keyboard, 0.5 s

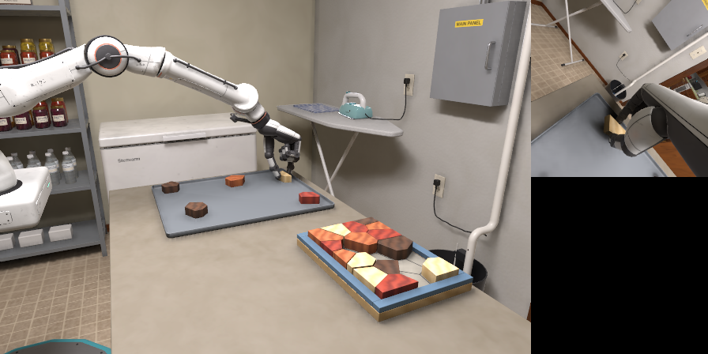R 56 408 1269, 10 98 -15, 84 0 54, 11, tips 21 43 177, 22 89 178, 9 62 94, -14 58 84, -30 58 76. Base. Camera 1283, -1 32 95, 100 2 0

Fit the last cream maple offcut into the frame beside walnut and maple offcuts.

> r26 x11 thumb -1 0 0 middle 0 1 -1 ring -1 1 -1 little 0 1 -1
